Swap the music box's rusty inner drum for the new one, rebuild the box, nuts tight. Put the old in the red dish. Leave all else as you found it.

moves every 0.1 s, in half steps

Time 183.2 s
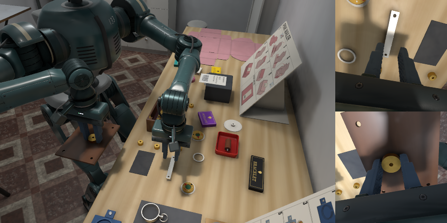C538 R450629379500600499404500529029e384577343 L506648378498600501403498523025e521592451

L504540486
hold
L502506499499500498500
hold
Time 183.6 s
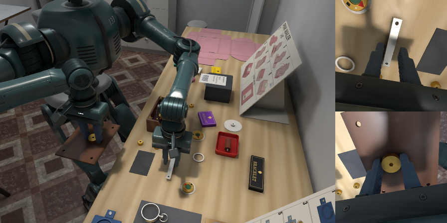C538 R450629379500600500404500529029e384577343 L506653376500600500403500523025e520594450

hold
L500512500
L500524500
L500528500
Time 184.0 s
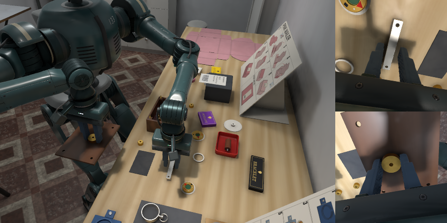C538 R450629379500600500404500529029e384577343 L506656376500600500403500523025e519595450

L500524500
hold
hold
L500500500
L500500500500498500475
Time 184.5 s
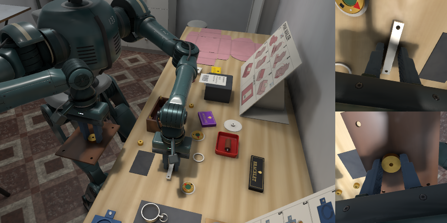C538 R450629379500600500404500529029e384577343 L506658376500600500403500523025e519596450

hold
hold
hold
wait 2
L500496500
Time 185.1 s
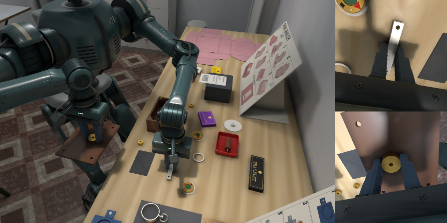C538 R450629379500600500404500529029e384577343 L506659376500600500402500522013e519596450

L500486500
L499462503
L499434509500502500500
L496416527
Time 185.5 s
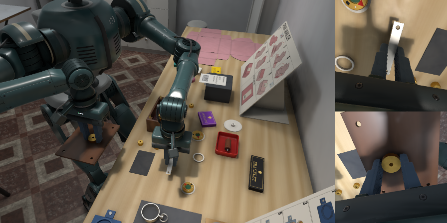C538 R450629379500600500404500529029e384577343 L506651377500600500403500523013e521593451

L493414551500504500500
L490422573
L486436588503504501500
L483454598
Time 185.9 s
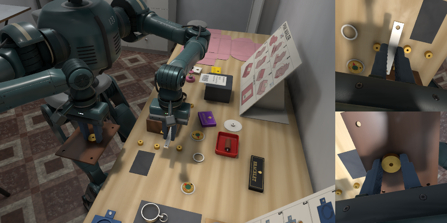C538 R450629379500600500404500529029e384577343 L504635390501600499403501525013e531586461

L484474606503504501500
L484488612
L482498615503502501500
L482502613503502501500
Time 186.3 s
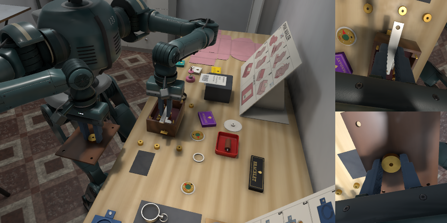C538 R450629379500600500404500529029e384577343 L501631412500600499404500527013e540585477

L483502611503504501500
L485510597
L488524573502502499500
L493538542
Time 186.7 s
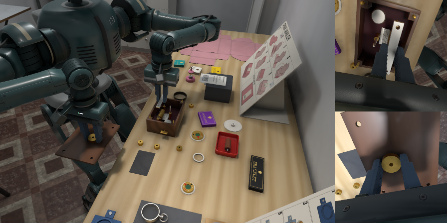C538 R450629379500600500404500529029e384577343 L498633432500600499404501529013e544587491

L497546518
L499544504
L500534500
L499520498
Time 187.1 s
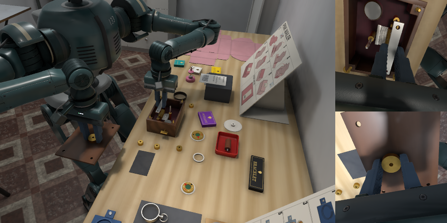C538 R450629379500600500404500529029e384577343 L498641434500600500404500529013e544592493

hold
hold
hold
L500502500
L503506501
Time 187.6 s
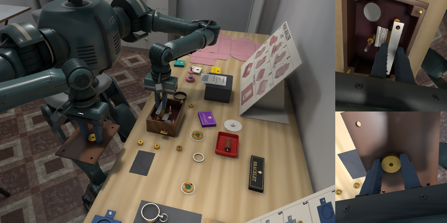C538 R450629379500600500404500529029e384577343 L498643434500600500404500529013e544592493

L503510501
L500510500
L500510500
L500510500500502500500
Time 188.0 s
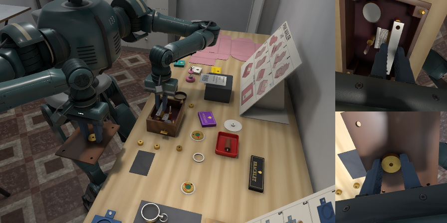C538 R450629379500600500404500529029e384577343 L498645434500600500404500529013e544593494

L500510500
L500510500
L500510500
L500510500
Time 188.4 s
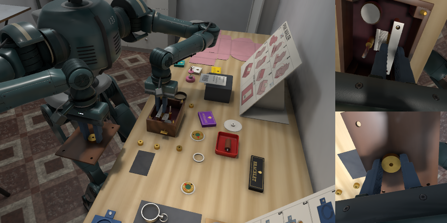C538 R450629379500600500404500529029e384577343 L498647434500600500405500530013e544594494

L500510500
L500512500
hold
L500504500
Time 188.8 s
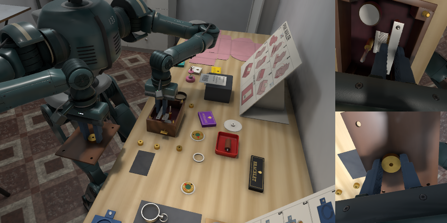C538 R450629379500600500404500529029e384577343 L498649434500600500405500530013e544596494

L500500500
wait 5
L500500500500500500510
L500500500500500500509
hold
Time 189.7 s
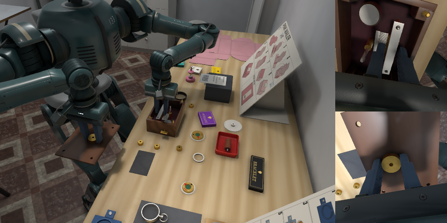C538 R450629379500600500404500529029e384577343 L498649434500600500405500530022e544596494

hold
L500496500
L500486500
L500474500
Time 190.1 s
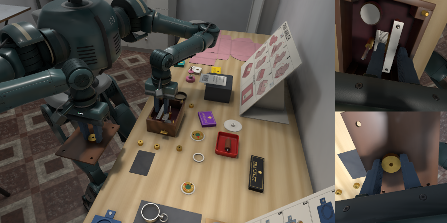C538 R450629379500600500404500529029e384577343 L498647434500600500405500530022e544595494

L500458500
L504446501500500500508
L518438498
L543444497
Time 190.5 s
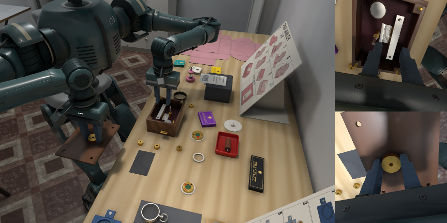C538 R450629379500600500404500529029e384577343 L500636434500600500405500530030e545590494

L575466493
L600486491
L613498491500498500500
L615504490
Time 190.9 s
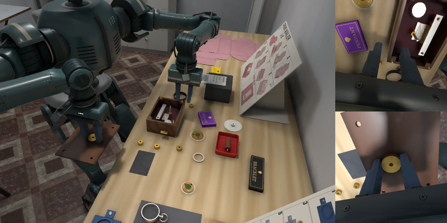C538 R450629379500600500404500529029e384577343 L521633432500600500404500529030e546587502

L613514491
L612522489
L610532490
L608536490
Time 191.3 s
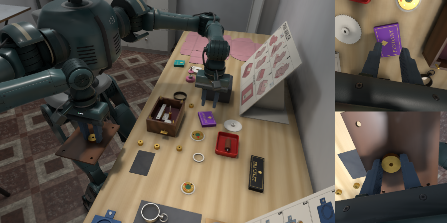C538 R450629379500600500404500529029e384577343 L544638430500600501404500529030e546589505

L606538491497500499500
L602542490
L589552490
L569554492
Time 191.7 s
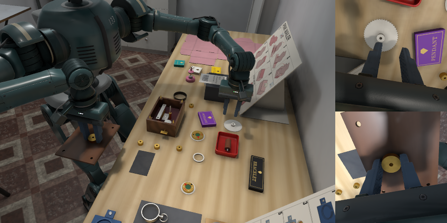C538 R450629379500600500404500529029e384577343 L564647428500600500404500529030e545592502

L538548494
L516536497
hold
L500506500
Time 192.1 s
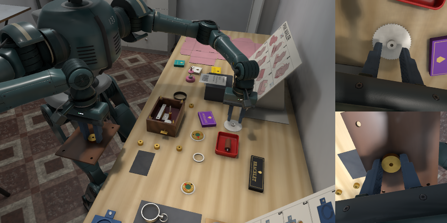C538 R450629379500600500404500529029e384577343 L568654428500600500404500529030e545595500

hold
L498500501500498500500
hold
hold
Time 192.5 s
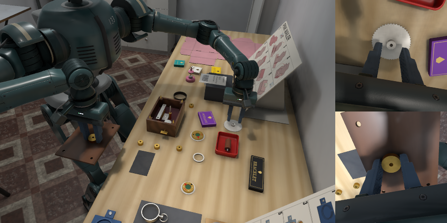C538 R450629379500600500404500529029e384577343 L568654428500600500404500528030e545595500

L499512498
L499522498
L499528498
L500522500
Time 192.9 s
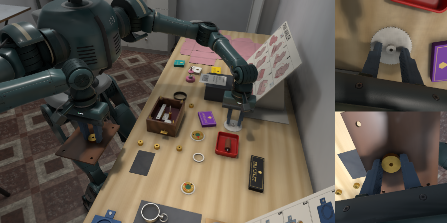C538 R450629379500600500404500529029e384577343 L567658428500600500404500528030e545596500

L500514500
hold
hold
L500500500500500500470
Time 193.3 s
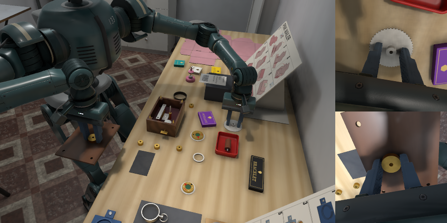C538 R450629379500600500404500529029e384577343 L567659428500600500404500528030e544597500

hold
hold
hold
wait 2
L500498500
